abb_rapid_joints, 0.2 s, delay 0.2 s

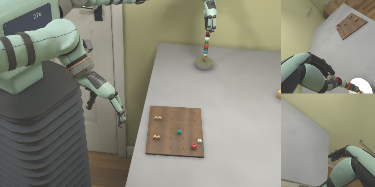R joints 100 67 -79 118 -135 90 -129, 482 -144 309, 0 0 -100, 100 0 0, 81, tips 13 -10 103, 18 89 104, 3 90 105. L joints 26 72 11 45 130 -115 -40, 402 642 183, 0 0 -100, -73 69 0, 10, tips 13 -27 105, 20 -50 105, 4 -51 105. Torso joints 317. Base. Camera 923 -671 875, -44 67 -60, 84 55 0
T_ROB_R: MoveAbsJ [100.3,66.5,-79.4,117.7,-135.1,89.8,-129.0], vmax, fine, tool0;
T_ROB_R: g_MoveTo 80.6;
T_ROB_R: Set_thumb [12.6,-10.3,103.3];
T_ROB_R: Set_index [17.8,89.0,104.3];
T_ROB_R: Set_middle [3.4,89.6,105.3];
T_ROB_L: MoveAbsJ [26.5,72.2,10.7,44.6,129.8,-115.1,-39.5], vmax, fine, tool0;
T_ROB_L: g_MoveTo 10.4;
T_ROB_L: Set_thumb [13.0,-27.5,104.6];
T_ROB_L: Set_index [19.7,-50.1,105.1];
T_ROB_L: Set_middle [4.5,-50.9,105.3];
Set_torso [316.8];
Set_base [0.0,0.0,0.0];

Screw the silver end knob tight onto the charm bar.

T_ROB_R: MoveAbsJ [100.3,66.6,-79.4,117.8,-135.1,89.9,-128.9], vmax, fine, tool0;
T_ROB_L: MoveAbsJ [15.3,73.2,15.1,56.8,124.6,-100.8,-29.1], vmax, fine, tool0;
T_ROB_L: g_MoveTo 12.7;
T_ROB_L: Set_thumb [13.0,-25.8,104.7];
T_ROB_L: Set_index [20.0,-51.6,105.2];
T_ROB_L: Set_middle [4.4,-52.5,105.5];
